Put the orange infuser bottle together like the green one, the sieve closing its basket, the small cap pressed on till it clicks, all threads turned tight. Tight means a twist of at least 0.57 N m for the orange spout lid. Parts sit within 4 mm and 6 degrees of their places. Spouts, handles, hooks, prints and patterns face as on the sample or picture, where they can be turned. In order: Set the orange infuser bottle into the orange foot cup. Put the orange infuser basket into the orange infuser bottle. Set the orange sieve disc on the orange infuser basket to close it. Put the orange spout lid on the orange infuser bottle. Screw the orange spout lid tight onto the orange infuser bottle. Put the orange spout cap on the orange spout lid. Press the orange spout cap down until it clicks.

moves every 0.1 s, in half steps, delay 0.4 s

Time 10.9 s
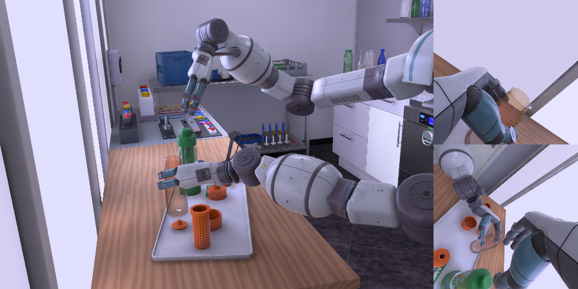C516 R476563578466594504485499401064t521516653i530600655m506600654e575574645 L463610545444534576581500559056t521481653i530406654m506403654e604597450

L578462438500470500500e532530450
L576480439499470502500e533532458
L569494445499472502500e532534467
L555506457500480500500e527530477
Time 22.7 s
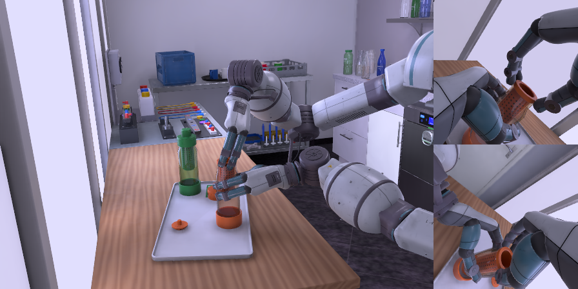C516 R502591526466594502494500400046t521523653i530590654m506590654e573596630 L501612527422535552556502583054t527480653i531406655m505405655e622613429

R498488499t500499500i500501500m500501500
R498474499i500501500m500501500
R498468499t500497500i500503500m500503500
R498472499
Rt500499500i500503500m500503500
R497496501
hold
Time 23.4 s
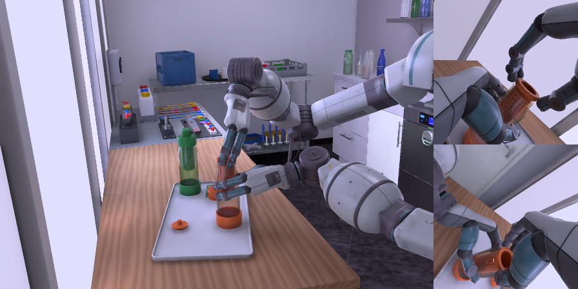C516 R502587526467594502494500400050t521521653i530592655m506592654e572594629 L501612527422535552556502583054t527480653i531407655m505405655e622613429

Rm500501500
R496500499t501503500i500498500m500499500
R480494497498500499500t501507500i500495500m500495500
R460492495t500510500i500492500m500491500
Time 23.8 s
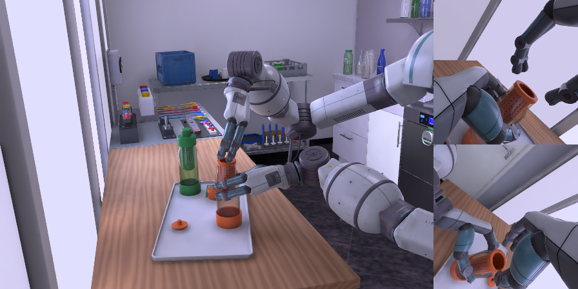C516 R502585526467594502494500400055t521520653i530595654m506595654e571593628 L501612527422535552556502583054t527480653i531407655m505405655e622613429

R436512489496500501500t500511500i500490500m500489500
R424540482494500500500t500511500i500489500m500489500
R426568481494500500500t500501500i500499500m501500500
R435582486495500502500t500505498i500496499m500498499
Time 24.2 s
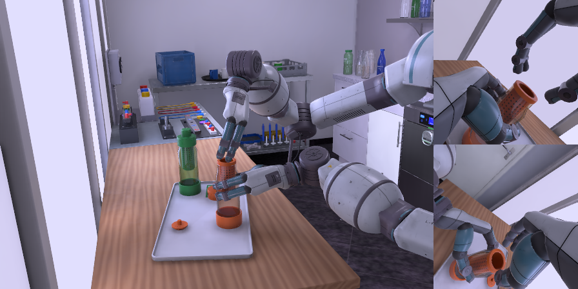C516 R499583525467594501494499400048t522524653i530592655m506592654e569593626 L501612527422535552556502583054t527480653i531407655m505405655e622613429

R441590493495500502500t500501500i500498500m500498500
R443590500493500502500t500503500i500496500
R444592502493500502500t500502501i500497501m500496501
R446594505493502502500t500503500i500498500m500499500
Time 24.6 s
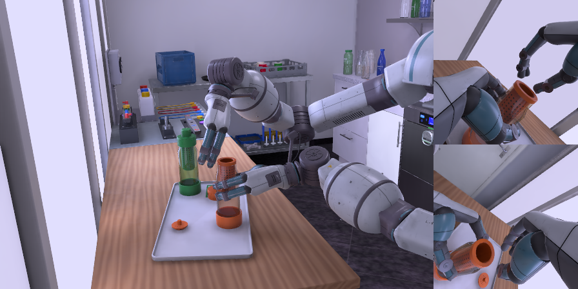C516 R487590522467595498495496400028t522534653i530582655m506582654e567596621 L501612527422535552556502583054t527480653i531407655m505405655e622613429

R447588505t501509498i500494498m500497499
R454580505496500501500t500501500i500499500m500499500
R463562504
R475544504497500501500t499496501
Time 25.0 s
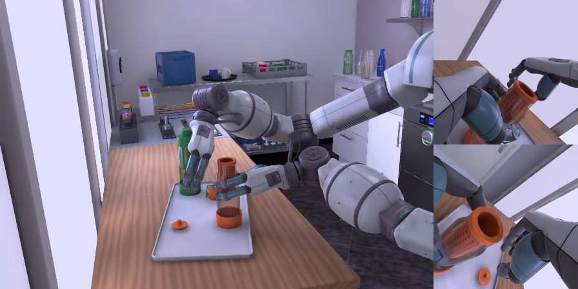C516 R475608521467594494495492400024t522536653i530580655m506580654e569602617 L501612527422535552556502583054t527480653i531407655m505405655e622613429

R487522502i500501500
hold
hold
hold
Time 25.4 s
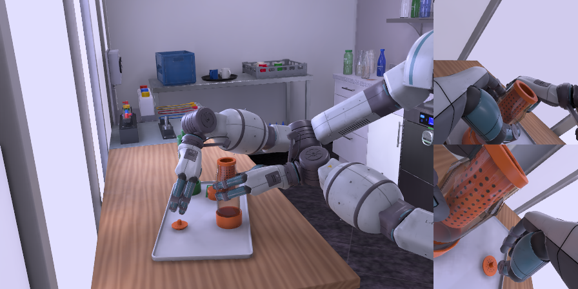C516 R466624522467594491494489401018t522539653i530578655m506578654e571607613 L501612527422535552556502583054t528480653i531407655m505405655e622613429

R501514503t500502500i500498500m500498500
R501528503t500505500i500495500m500495500
R501536503t500505500m500495500
R500532500t500505500i500495500m500495500
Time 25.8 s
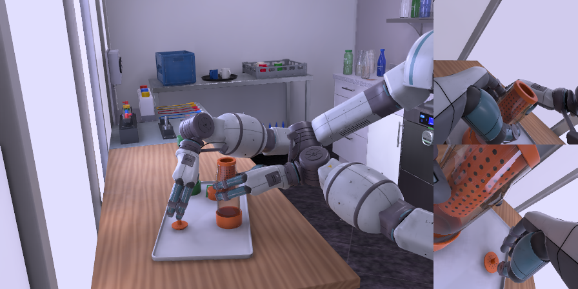C516 R465626522467594491494488401021t521537653i530578655m506578655e571608612 L501612527422535552556502583054t527480653i531407655m505405655e622613429

R500520500t500505500i500495500m500495500
Rt500504500i500495500m500495500
R498506499500500500500t501504500i500499500m500495500
Rt501499500m500494500
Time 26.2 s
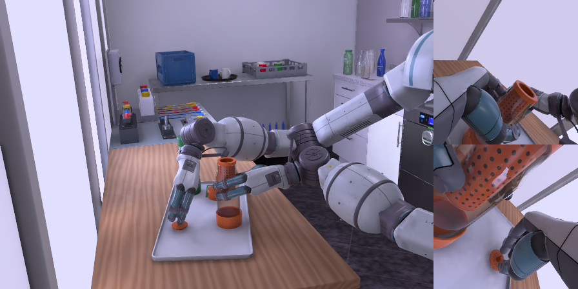C516 R465631523466594491494489401012t522542653i530574655m506574655e572610613 L501612527422535552556502583054t527480653i531407655m505405655e622613429

Rt501504499i500496499m500499500
Rt502507498i499492498m500500499
Rt502512496i499490497m500500498
Rt502512496
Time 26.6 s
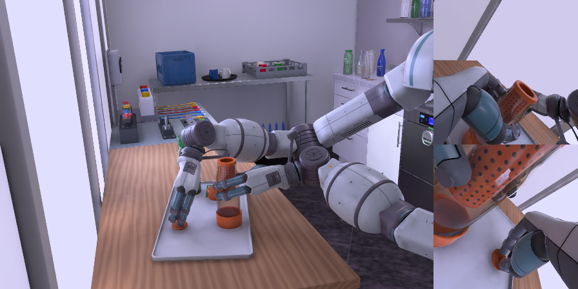C516 R465632523466594491494488401004t520545654i530572655m506567655e573610613 L502612527422535552556502583054t527480653i531407655m505405655e622613429

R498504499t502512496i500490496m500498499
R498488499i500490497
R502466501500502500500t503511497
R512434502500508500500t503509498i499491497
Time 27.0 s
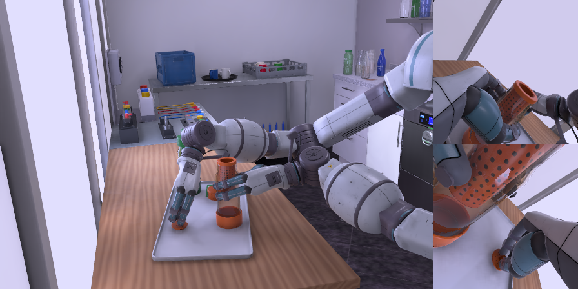C516 R465632523466594491494488401001t520547653i530571655m506566653e573610613 L502612527422535552556502583054t527480653i531407655m505405655e622613429

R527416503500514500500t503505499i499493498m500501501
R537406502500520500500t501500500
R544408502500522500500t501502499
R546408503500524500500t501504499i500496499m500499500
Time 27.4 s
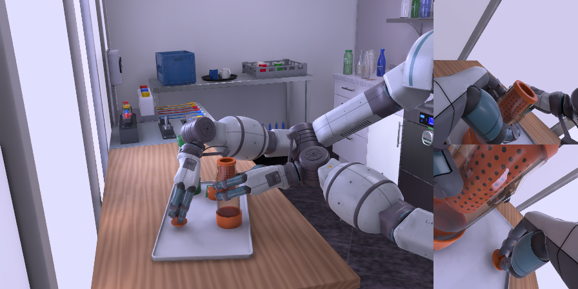C516 R465628523466594491493488401000t520550652i530568654m506565653e572609613 L501612527422535552556502583054t528480653i531407655m505405655e622613429

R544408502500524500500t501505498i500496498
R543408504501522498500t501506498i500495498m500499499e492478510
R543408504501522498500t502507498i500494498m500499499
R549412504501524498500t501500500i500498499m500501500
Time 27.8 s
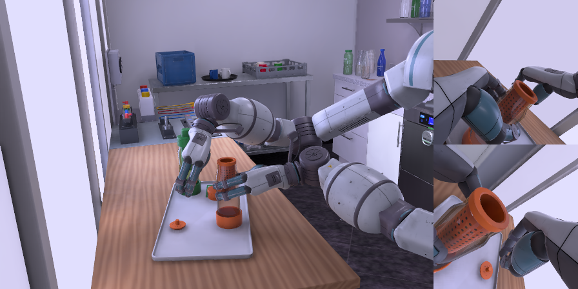C516 R475606524465593497477488403000t521551652i530566654m506565654e572604621 L501612527422535552556502583054t528480653i531407655m505405655e622613429

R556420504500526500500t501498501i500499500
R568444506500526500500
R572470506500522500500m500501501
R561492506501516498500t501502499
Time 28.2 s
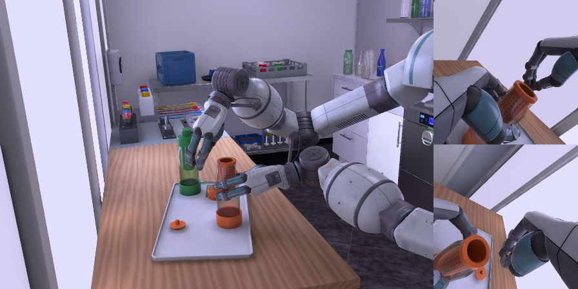C516 R484587525465594503462488408000t521552651i530566654m506565653e570599623 L501612527422535552556502583054t528480653i531407655m505405655e622613429

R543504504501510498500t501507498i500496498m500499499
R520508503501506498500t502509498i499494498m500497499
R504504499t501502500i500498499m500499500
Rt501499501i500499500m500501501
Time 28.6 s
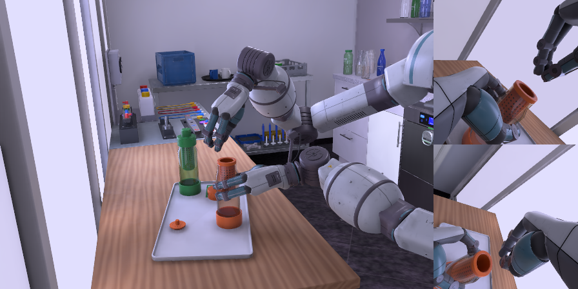C516 R498579526465594508448488416000t521550652i530566654m506566654e572597626 L502612527422535552556502583054t528480653i531407655m505405655e622613429

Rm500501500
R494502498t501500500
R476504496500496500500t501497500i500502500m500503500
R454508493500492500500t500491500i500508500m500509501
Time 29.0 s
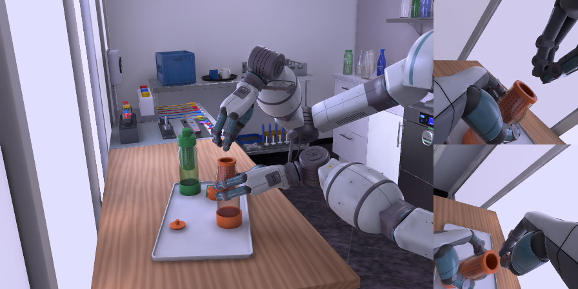C516 R501580527466594509445488417000t521551652i530566654m506565654e572597627 L501612527422535552556502583054t528480653i531407655m505405655e622613429

R429524484500488500500t500488501i500512501m500512501
R417542478500486500500t500489501i500510501m500510501
R415564475500484500500i500506500
R422574480499482502500
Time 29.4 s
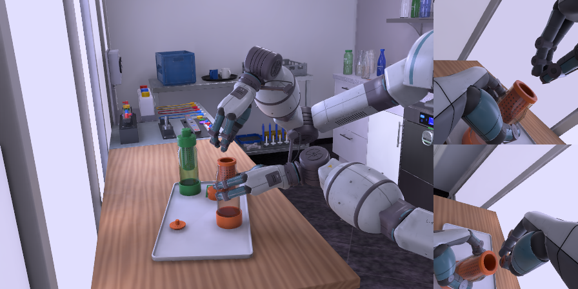C516 R498580526466594509447489416000t521549653i530567654m506567654e572597626 L502612527422535552556502583054t528480653i531407655m505405655e622613429

R432586488499482502500t500499500
R442594497497482501500
R448600503498482499500
R454600510500482500500
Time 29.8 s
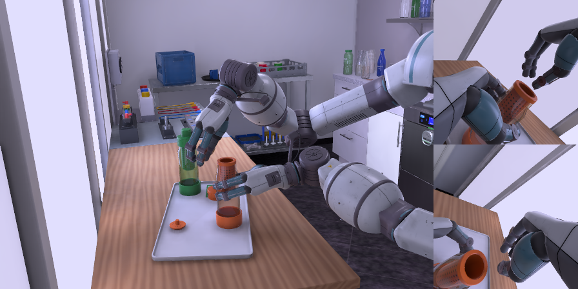C516 R482589522466594505456489411020t521538653i530578655m506578655e569599620 L501612527422535552556502583054t528480653i531407655m505405655e622613429

R459598509499484502500
R465590511499486502500
R472570507500488500500
R481548506500492500500
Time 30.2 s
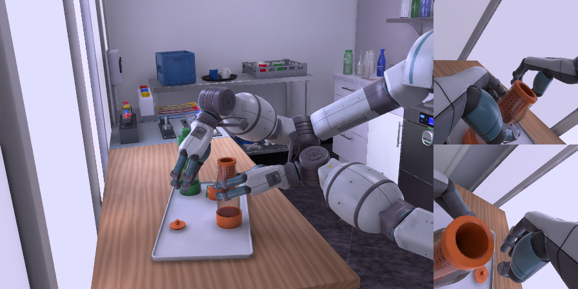C516 R470610521466594500469489406021t521537653i530579654m506579655e571604617 L501612527422535552556502583054t528480653i531407655m505405655e622613429

R490524503
hold
hold
R498500499
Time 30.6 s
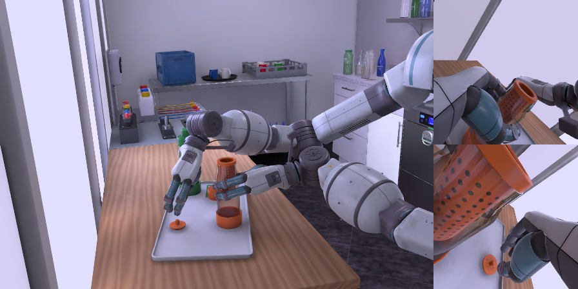C516 R464624523466594497477489403021t521537653i530579654m506579655e572607615 L501612527422535552556502583054t528480653i531407655m505405655e622613429

R498504499
R498516499
R500528500
R500534500
R500530500
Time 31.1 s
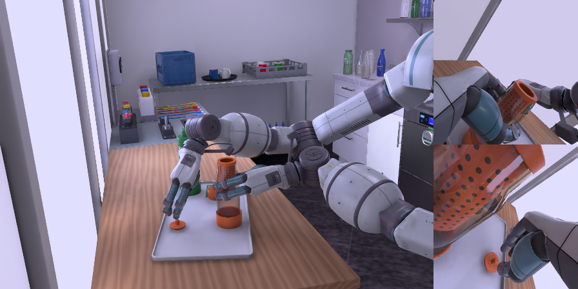C516 R464626523465594497477488403021t521537653i530579654m506579655e572608615 L501612527422535552556502583054t528480653i531407655m505405655e622613429

R500520500
hold
R497502501
hold
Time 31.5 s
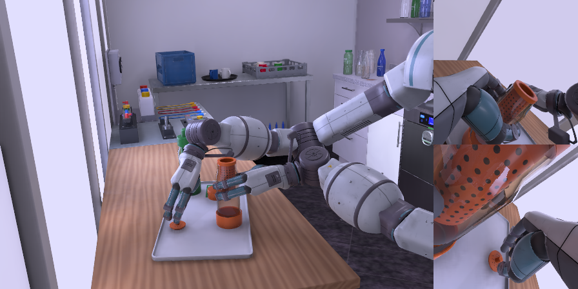C516 R464631523466594497477488403021t521537653i530579654m506579655e574610615 L501612527422535552556502583054t528480653i531407655m505405655e622613429

Lt499465492i498524494
hold
Rt500504500i500497500m500496500
R500500500t500503500i500499500m500499500
R499498502t501507498i500496499m500498499
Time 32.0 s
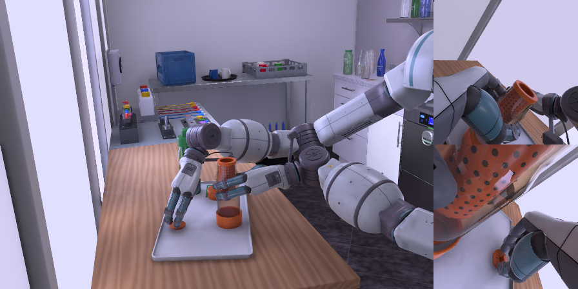C516 R464633523465594497477488403021t521537653i530579655m506579655e574610615 L501612527422535552556502583054t527480653i530407655m505405655e622613429

hold
R498502499t501507498i500496499m500497499
R498504499t500505499i500497499
R498504499t500504499i500497499
Rt500503499m500498499
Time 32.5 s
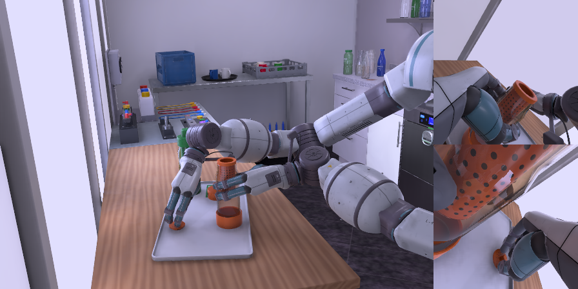C516 R464632523465594497477488403014t522542653i530576654m506576654e574610615 L501612527422535552556502583054t527480653i530407655m505405654e622613429

Rt500499500i499500500m501500500
hold
Rt500499501m500500501
hold
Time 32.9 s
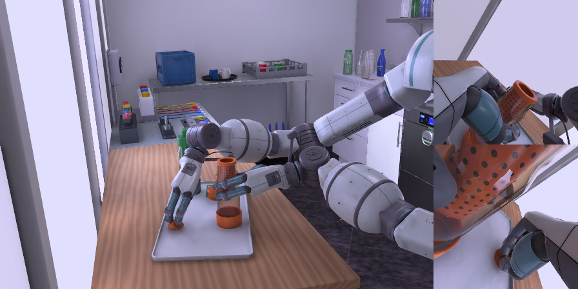C516 R464633523465594497477488403005t522548651i530573653m506574654e574610615 L501612527422535552556502583054t527480653i530407655m505405654e622613429

Rt500498501i501501501m499500500
Rt500499501i501500501
Rt500501500i500499500m500499499
Rt500499500i500499500m500499500
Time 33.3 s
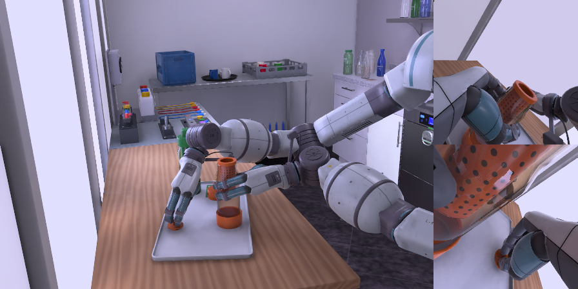C516 R464633523465594497477488403005t522547651i529573653m506573654e574610615 L501612527422535552556502583054t527480653i530407655m505405654e622613429

R498504499t500499500
hold
hold
R498494499t500501500i500499500
R498486499t500502500m500499500
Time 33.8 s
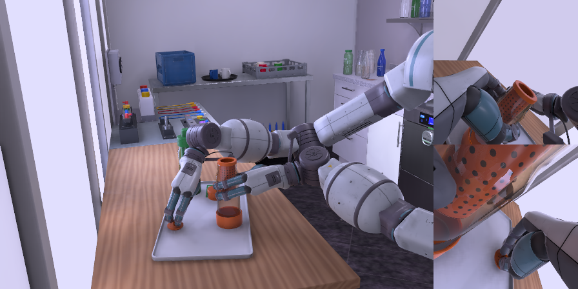C516 R464633523465594497477488403005t522547652i530572654m506573654e574610615 L501612527422535552556502583054t527480653i530407655m505405654e622613429

R498480499t500503500i500498500
R500482500t500504499i500498499m500498499
Rt499497502i500500501m500499501
Rt499499502i500498501m500497501
R498502499i500499501m500497501
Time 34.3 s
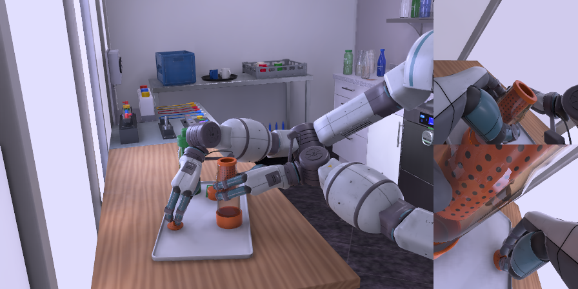C516 R464631523465594497477489403003t522548652i530571654m506572654e573609615 L501612527422535552556502583054t527480653i530407655m505405654e622613429

Rt500504500i500495500m500495500
Ri500495500m500495500
Rt500501500i500499500m500499500
Rt501505499i500498499m500499499
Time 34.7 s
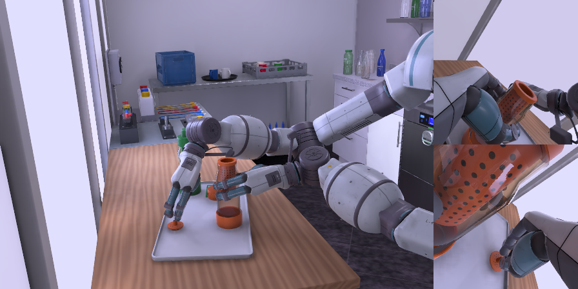C516 R464629523465594497477488403002t521547653i530570655m506570655e573609615 L501612527422535552556502583054t527480653i530407655m505405654e622613429

Rt501509498i500495498m500498499 L498500499500500500500
Rt501511497i500494498m500497499
Rt501509497
L500502500
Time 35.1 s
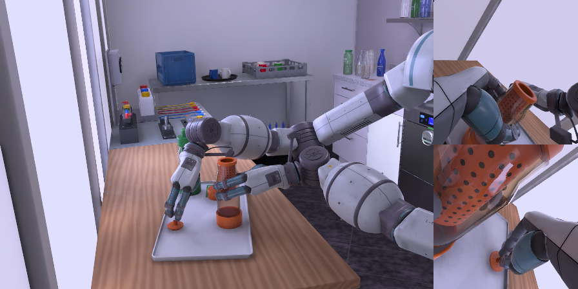C516 R464629523465594497477488403000t521550653i530567655m506566655e573609615 L501612527422535552556502583054t527480653i530407655m505405654e622613429

hold
Rt500502499i500497499
Rt500501499i500498499m501500500
Rt500501499
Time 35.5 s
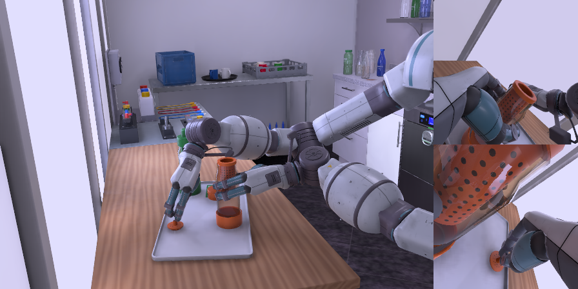C516 R464629523466594497477488403000t521554653i530567655m505564654e573609615 L501612527422534552556503583054t526480653i529407654m504405654e622613429

R500502500501500498500
R496500499501500492500
R492498499501500484500
R488496498502498475500m499500500
R486498497504498470500
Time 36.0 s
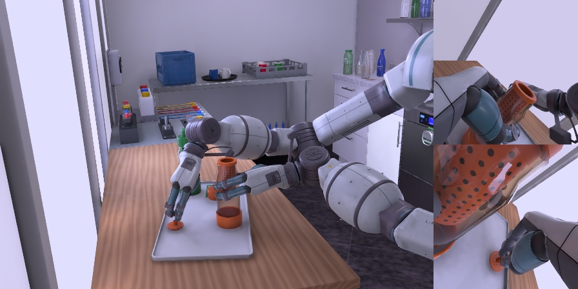C516 R464629523466594497477488403000t521552653i531567654m506564654e573609615 L501612527422534552556503583054t526480653i529407654m504405654e622613429

R486498497503498467500
R487498495504498470500
R490498499504498476500
R494498498503500484500
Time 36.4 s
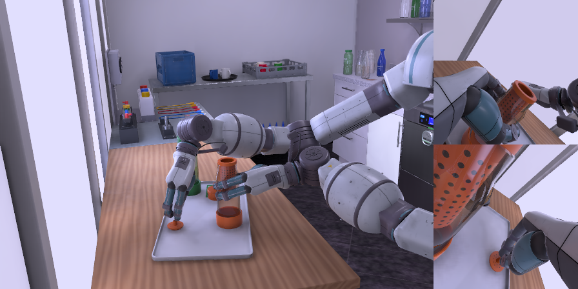C516 R462628523481598498477493403000t521552653i531567654m506564654e567605609 L501612527422534552556503583054t526480653i529407654m504405654e622613429

R497498501501500492500
hold
hold
Rt501503499i499497499
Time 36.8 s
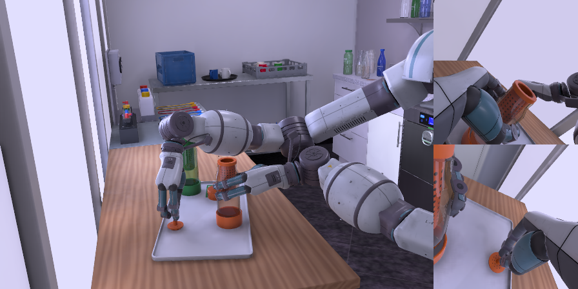C516 R461628522498600500478499403000t521552653i531567654m505564654e560600600 L501612527422534552556503583054t526480653i529407654m505405654e622613429

Rt501503500i499498500
Rt500495502i499509503m501496496
Rt500475505i500530505m502487480
Rt498459504i498547502m503485457
Rt501448499i495549497m502495448
Rt502464497i494532495m501502465
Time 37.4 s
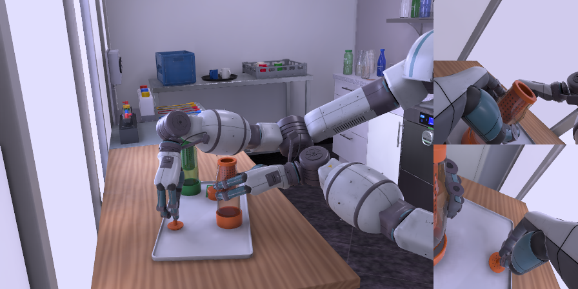C516 R461628522499600500478500403000t521552653i530567654m505564654e560599600 L501612527422534552556503583054t526480653i529407654m505405654e622613429

Rt502477496i494518495
Rt500486496m500502496
Rm500502496
Rt499500500i499498501
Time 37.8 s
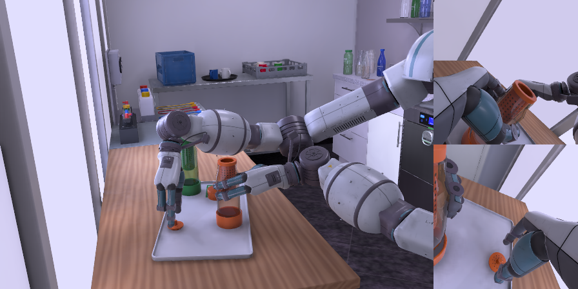C516 R461628522499600500478500403046t520514657i528612658m509548611e560599600 L501612527422534552556503583054t526480653i529407654m505405654e622613429

R500502500t499507501i499494502
Rt500511501i500491502
Rt500511500i500490501
Rt500510500i500490500
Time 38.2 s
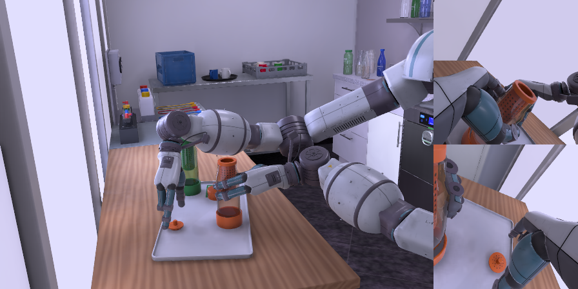C516 R461628522499600500478500403082t522489652i522629653m509554595e560599600 L501612527422534552556503583054t526480653i529407654m505405654e622613429

Rt500510500i500490500
Rt500510500i500490500
Rt501510496i500490497
Rt501510490i500490493
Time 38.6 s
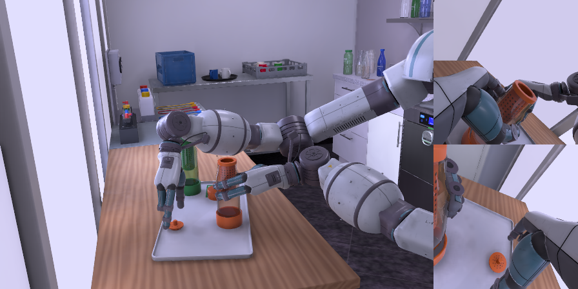C516 R461628522499600500478500403065t521500653i522617655m509554593e560599600 L501612527422534552556503583054t526480653i529407654m505405654e622613429

Rt502510485i501491488
Rt502508485i503492485
Rt502507489i503491487
Rt500508494i502491492
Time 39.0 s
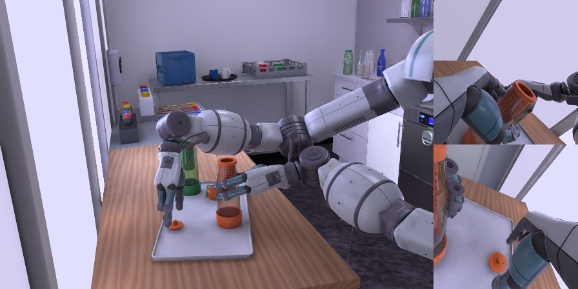C516 R461628522499600500478500403045t522513652i522604653m509554593e560599600 L501612527422534552556503583054t526480653i529407654m505405654e622613429

Rt500509497i501490497
Rt500509499i501495500
Rt500505500i500495500
Rt500501500i501495500
